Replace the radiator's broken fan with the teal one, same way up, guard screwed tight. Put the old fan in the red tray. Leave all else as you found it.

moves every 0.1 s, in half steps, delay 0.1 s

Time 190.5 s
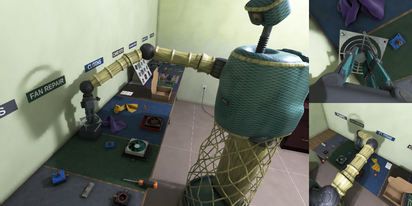C529 R403672507499600500555500416025e493567571

R593500459501480498500e512476530
R594502457501480498500
R594504457501478498500
R594504457499478497500
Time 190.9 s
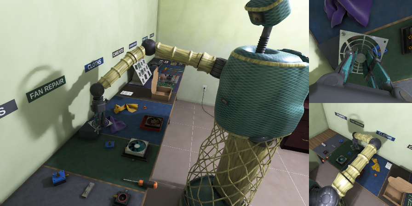C529 R423672498499600501567501426025e496561577

R596504458498478499500e507488517
R596502458498478499500e506490512
R593504459501478498500e504486502
R594504457501478498500e502486496
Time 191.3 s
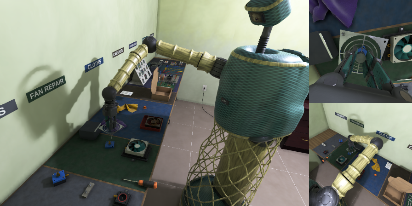C529 R443673490499600500578501438025e498557580

R595504455501480498500e500486491
R594504457501480498500e499486488
R593502459501478498500e497492488
R595504459499478497500
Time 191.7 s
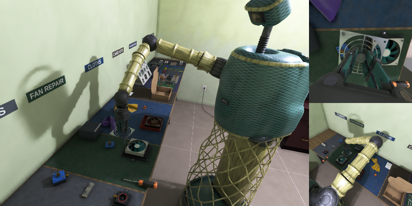C529 R463674481500600501587501451025e498554578

R593506459498480499500
R586510459500480500500
R575514465501484498500e492502471
R545526480501490498500
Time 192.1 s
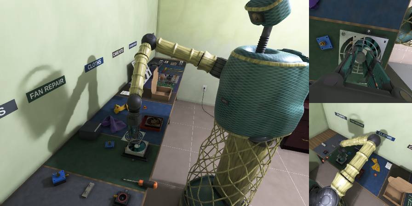C529 R483676473500600501594501465025e497551573

R517534493
R502524501
hold
hold
